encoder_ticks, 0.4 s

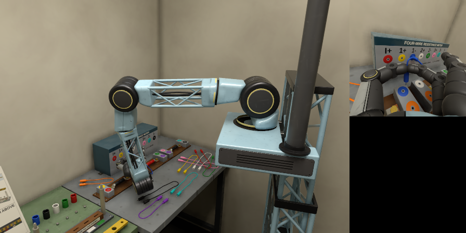R joints -9 87 -9 103 58 -88 96, 711 -222 113, 64 -77 2, -76 -64 12, 0, tips 0 -12 159, 30 93 177, 0 7 161, -30 93 177. Torso joints 737. Base. Camera 78 1042 832, 26 -91 -32, -96 -28 1
1947,3033,1940,3220,2702,1046,3144,0,0,-12,159,30,93,177,0,7,161,-30,93,177,737,0,0,2048

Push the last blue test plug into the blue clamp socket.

1945,3052,1944,3201,2703,1043,3142,0,0,-1,152,30,94,176,0,-11,149,-30,94,176,737,0,0,2048
